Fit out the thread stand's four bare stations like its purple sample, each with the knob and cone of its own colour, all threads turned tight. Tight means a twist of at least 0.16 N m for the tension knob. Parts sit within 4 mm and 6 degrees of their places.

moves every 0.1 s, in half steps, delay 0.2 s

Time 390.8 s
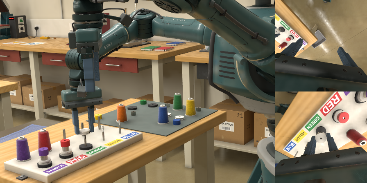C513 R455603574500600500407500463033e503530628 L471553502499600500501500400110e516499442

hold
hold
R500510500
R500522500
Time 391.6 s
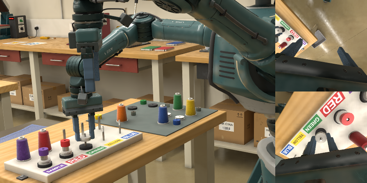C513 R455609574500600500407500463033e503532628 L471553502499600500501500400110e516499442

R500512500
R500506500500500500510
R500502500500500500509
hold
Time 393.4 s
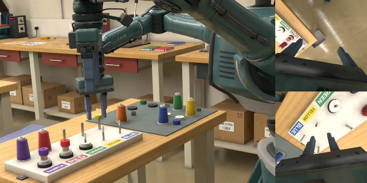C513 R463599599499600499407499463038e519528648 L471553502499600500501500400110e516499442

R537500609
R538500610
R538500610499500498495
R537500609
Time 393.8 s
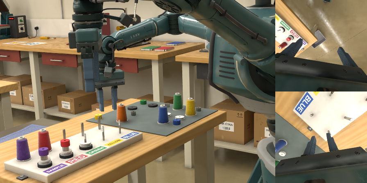C513 R472599622500600500407500463034e535531660 L471553502499600500501500400110e516499442

R537500609
R537500609
R538500610
R538504610
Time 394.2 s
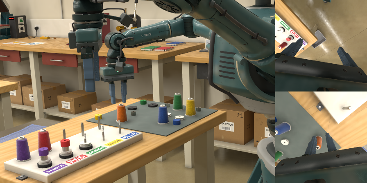C513 R480599645500600499407500463029e551536667 L471553502499600500501500400110e516499442

R536512604
R528534586
R522554564
R513554537
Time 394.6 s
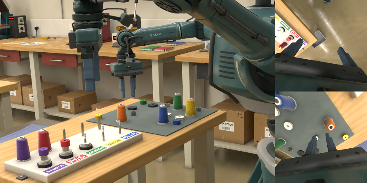C513 R488600667500600498407500463029e562539669 L471553502499600500501500400110e516499442

R505540513
R500520500
R499506498
hold
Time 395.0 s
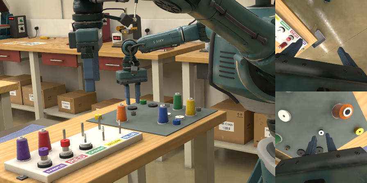C513 R491610676500600499407500463029e564540670 L471553502499600500501500400110e516499442

hold
R500512500
R500524500
R500534500
R500536500
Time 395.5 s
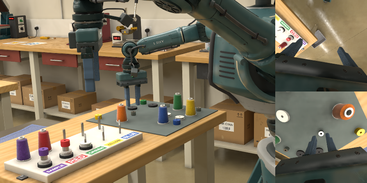C513 R491611676500600499407500463029e563540670 L471553502499600500501500400110e516499442

R500532500
R500522500
R500512500
R500506500
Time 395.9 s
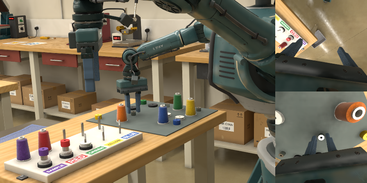C513 R491618676501600499407500463029e562541669 L471553502499600500501500400110e516499442

hold
hold
R500500500500500500472
hold
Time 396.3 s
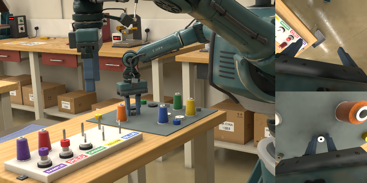C513 R491620676500600499407500463029e561541669 L471553502499600500501500400110e516499442

hold
hold
hold
hold
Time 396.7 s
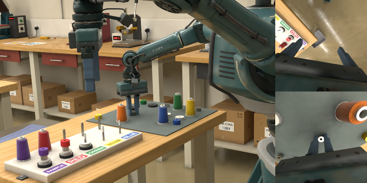C513 R491620676500600499407500463017e561541669 L471553502499600500501500400110e516499442

R500480500
R499458498
R498426492
R494406482
R484414454
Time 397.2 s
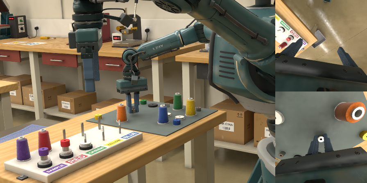C513 R491616676500600499407500463017e562541669 L471553502499600500501500400110e516499442

R473440423502500499500
R465470402
R463490394
R462500390e446486488
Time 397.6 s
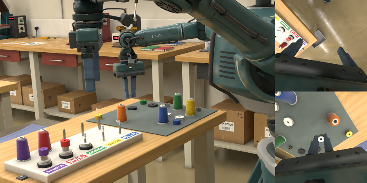C513 R488600667500600499407500463017e562539669 L471553502499600500501500400110e516499442

R462502390498500501500e436478482
R462500390e435482481
R464500389e429486475
R464500389e425484468
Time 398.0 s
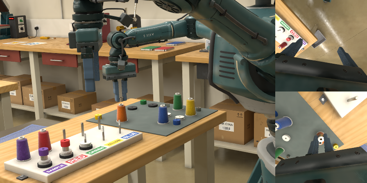C513 R480598645500600500407500463017e550536667 L471553502499600500501500400110e516499442

R462500390
R462500390
R462500390
R462500392
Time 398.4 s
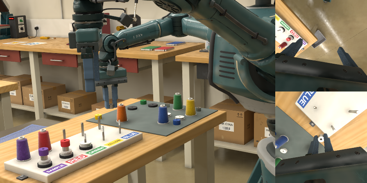C513 R472598622500600500407500463017e535533660 L471553502499600500501500400110e516499442

R463500391
R462500390
R463500391e433490423
R466500399
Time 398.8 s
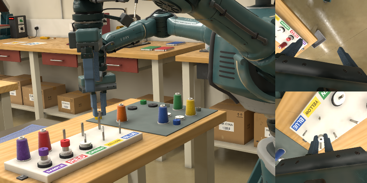C513 R463598599500600500407500463017e518532648 L471553502499600500501500400110e516499442

R469504413
R480514442
R490520471
R498514492
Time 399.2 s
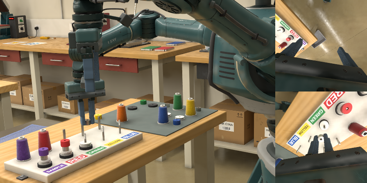C513 R456599578500600500407500463017e506531632 L471553502499600500501500400110e516499442

R499506498
R500502500
hold
hold
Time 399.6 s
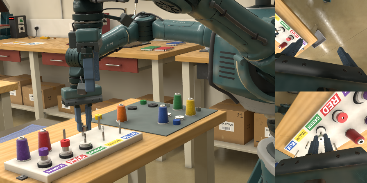C513 R455601574500600500407500463017e504532629 L471553502499600500501500400110e516499442

R500504500
R500508500
R500510500
R500510500
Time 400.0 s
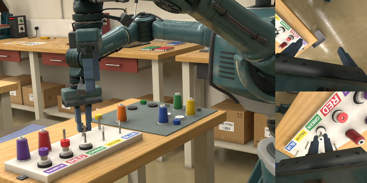C513 R455602574500600500407500463017e504533629 L471553502499600500501500400110e516499442

R500510500
R500508500
R500506500
hold
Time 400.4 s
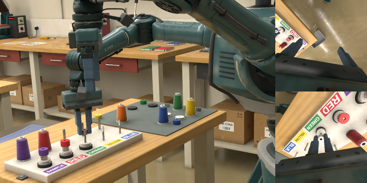C513 R455604574500600500407500463017e503534629 L471553502499600500501500400110e516499442

hold
hold
R500510500
R501520502
R501528502
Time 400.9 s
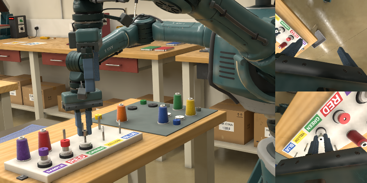C513 R455605574500600500407500463017e503534629 L471553502499600500501500400110e516499442

R500526500
R500518500
R500508500500500500510
hold
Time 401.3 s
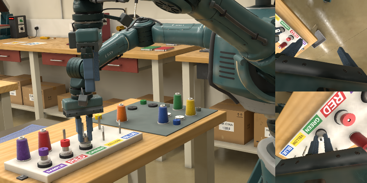C513 R455610574500600500407500463017e503536629 L471553502499600500501500400110e516499442

hold
hold
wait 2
R500484500
R500464504
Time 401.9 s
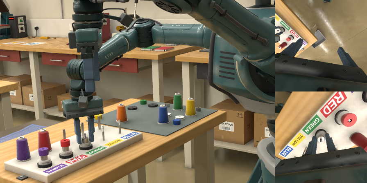C513 R455611574500600500407500463027e503537629 L471553502499600500501500400110e516499442

R504444519
R513440537
R521460567
R528484590500498500503
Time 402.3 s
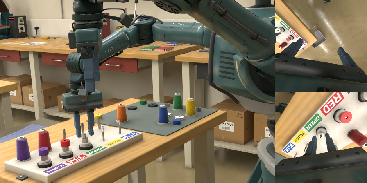C513 R455604576500600500407500463027e504534630 L471553502499600500501500400110e516499442

R531498603e561496575
R532500604500498500500e565496571
R532500604502498499500
R533500606502496499500
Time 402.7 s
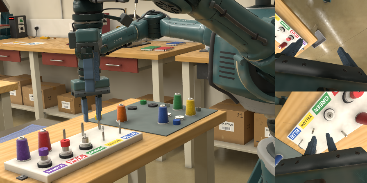C513 R461599592500600500407500462030e514532644 L471553502499600500501500400110e516499442

R532500604
R533500606500496500500
R532500604500494500500
R532500604500494500503
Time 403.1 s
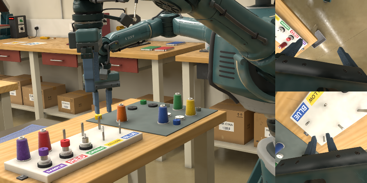C513 R468599614500600500408500460030e529533657 L471553502499600500501500400110e516499442

R532500604502496499500
R532500604502496499500
R532500604502496499500
R532500604500496500500
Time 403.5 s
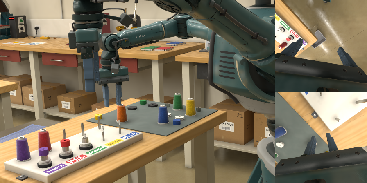C513 R475599636500600499410499457033e544536665 L471553502499600500501500400110e516499442

R533500606500496500500
R532502604500494500503
R532502604
R532500604502496499500
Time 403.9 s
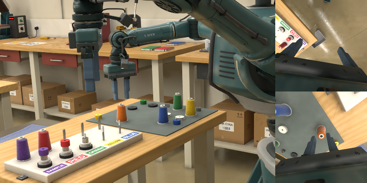C513 R482599658500600499411499454033e556538668 L471553502499600500501500400110e516499442

R533500606502496499500
R535500605502496499500
R535500605500496500500
R532502604500496500500
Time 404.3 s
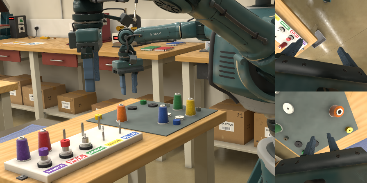C513 R489599680500600499413499451036e563540669 L471553502499600500501500400110e516499442

R531506603
R532514600502498499500
R528536590
R524554576e459500494 Le502500499
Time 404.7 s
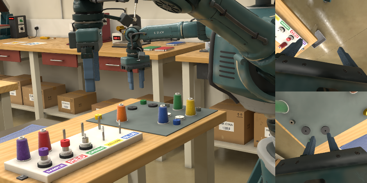C513 R496599702500600498414499449036e563540670 L471553502499600500501500400110e516499442

R514552550
R506534526
R502520508
hold
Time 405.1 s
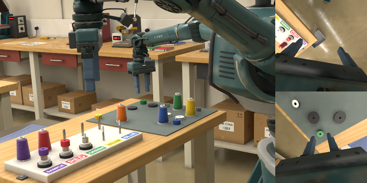C513 R501609718500600499414499449036e555540668 L471553502499600500501500400110e516499442

hold
hold
R500510500
R500524500
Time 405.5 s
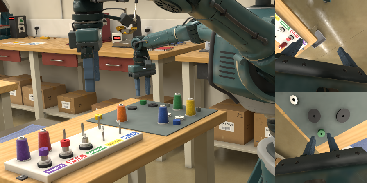C513 R502611719500600499414500449036e555541668 L471553502499600500501500400110e516499442

R500534500
R499536498
R500530500
R500522500
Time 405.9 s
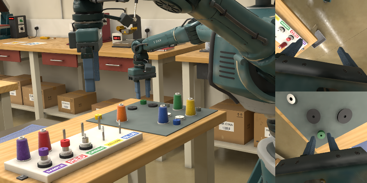C513 R502616719500600500414500449036e553542668 L471553502499600500501500400110e516499442

R500512500
R500506500
hold
hold
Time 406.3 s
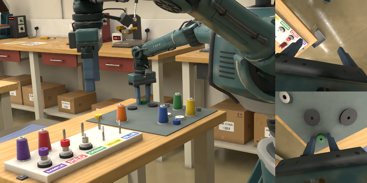C513 R501619719500600500414500449036e552543667 L471553502499600500501500400110e516499442

R500500500498500501464
hold
hold
hold
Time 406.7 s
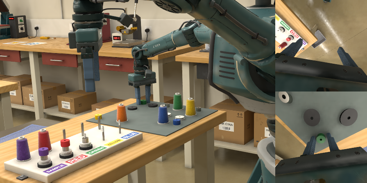C513 R501620719500600499414499449032e552543667 L471553502499600500501500400110e516499442

hold
hold
R500482500
R499460498502498499500
R497428490500492500500
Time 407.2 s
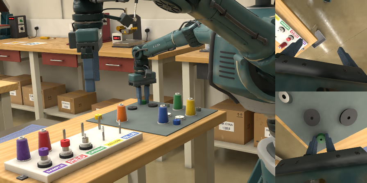C513 R501620719500600499414499449024e551543667 L471553502499600500501500400110e516499442

R493410476500484500500
R485414451500478500500
R477434425500472500500
R470464406500470500500
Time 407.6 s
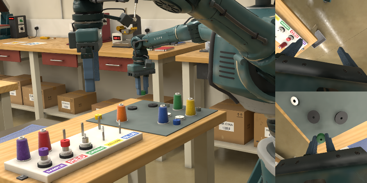C513 R501607716500600499417499444024e557540669 L471553502499600500501500400110e516499442

R469488397500468500500
R467500394499468498500
R466502392499468498500
R465502390498468501500
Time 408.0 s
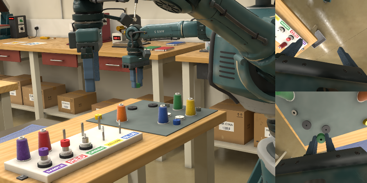C513 R495598698500600500431500428024e564540670 L471553502499600500501500400110e516499442

R465502390498468501500
R466500392498468501500
R466500392500468500500e465488493
R466500392500468500500e458484492 Le500496500
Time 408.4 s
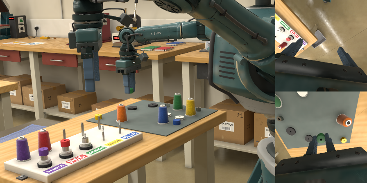C513 R488598676500600500449500414024e562539669 L471553502499600500501500400110e516499442

R467500394500468500500e452486489
R467502394497468499500e445490486
R466500392497468499500e440488482
R468500391500468500500e432484475
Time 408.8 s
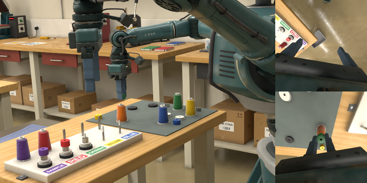C513 R480598651500600500473500404024e551536667 L471554502499600500501500400110e516499442

R467500394500468500500e433486473
R466500392498468501500e428484466
R467500394498468501500
R467500394500468500500
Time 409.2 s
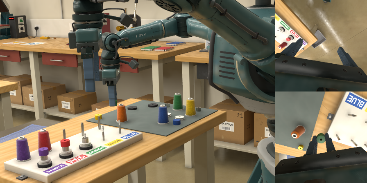C513 R473598631500600500493500400024e540534663 L471553502499600500501500400110e516499442

R467500394500468500500
R466500392500468500500
R466500392498468501500
R467500394498470501500
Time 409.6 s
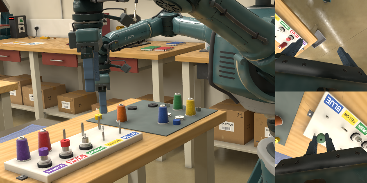C513 R466598609500600500517500401024e525532654 L471553502499600500501500400110e516499442

R468500396500470500500e438494427
R470500402500468500500e444494426
R473504416500468500500
R483514445498476501500
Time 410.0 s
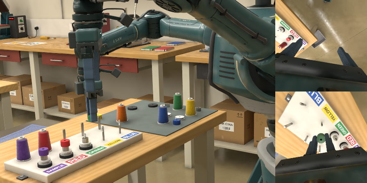C513 R459598587500600500538500408024e510531639 L471553502499600500501500400110e516499442

R492520475498484501500
R498516492
hold
R500500500
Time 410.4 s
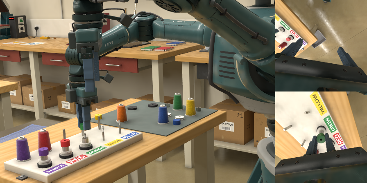C513 R455601574500600500554500416024e504532630 L471553502499600500501500400110e516499442

hold
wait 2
R501504502
R501508502
R500510500
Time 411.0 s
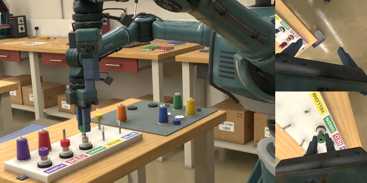C513 R455601574500600500555500416024e504533629 L471553502499600500501500400110e516499442

R500510500
R500510500
R500510500
hold
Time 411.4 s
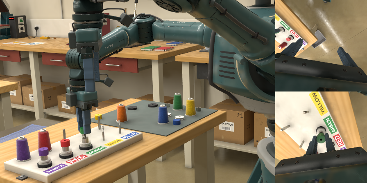C513 R455603574500600500555500416024e503534629 L471553502499600500501500400110e516499442

hold
hold
R500504500
R500508500
R500508500
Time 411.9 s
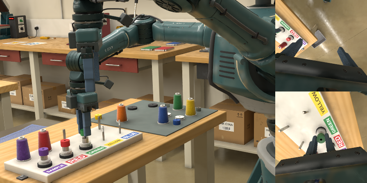C513 R455604574500600500555500416024e503534629 L471553502499600500501500400110e516499442

R500506500500504500500
R500504500500526500500
R500504500500554500500
R500504500500586500500
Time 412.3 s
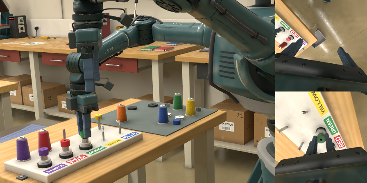C513 R455606574500600500554500416024e503535629 L471553502499600500501500400110e516499442

R501504502500608500500e498494497
R501504502500620500500
R501504502500622500500
R502504499499622498500
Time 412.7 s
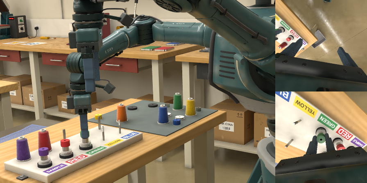C513 R455606574500600500502500400024e503534629 L471553502499600500501500400110e516499442

R502504499499622498500e498494497
R502504499499622498500
R502504499500622500500
R502504499500620500500e501490497
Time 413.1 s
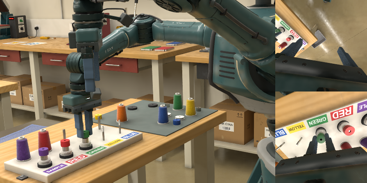C513 R455606574500600500425500434024e503533629 L471553502499600500501500400110e516499442

R502504499499620498500
R502504499499620498500
R502504499499620498500
R502504499500622500500
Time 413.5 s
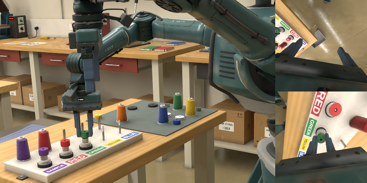C513 R455606574500600500401500514024e503532628 L471554502499600500501500400110e516499442

R502504499500622500500e499486494
R502504499499620498500
R502504499499620498500
R502504499499622498500
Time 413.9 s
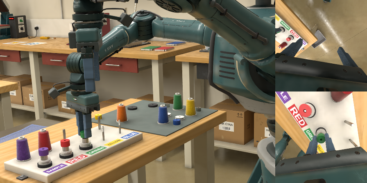C513 R455606574500600500447500585024e503530628 L471553502499600500501500400110e516499442

R502504499499622498500
R502504499499622498500
R500504500500620500500e498488492
R501504502500620500500
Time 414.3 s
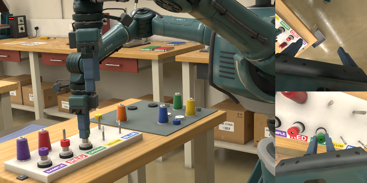C513 R455606574500600500540500592024e503528627 L471553502499600500501500400110e516499442

R501504502500622500500
R501506502499622498500
R501506502499618498500e499484491
R501506502502600499500
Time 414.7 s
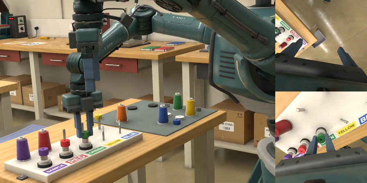C513 R455606574500600500592501539024e503526626 L471553502499600500501500400110e516499442

R501504502502574499500
R501504502502542499500
hold
hold
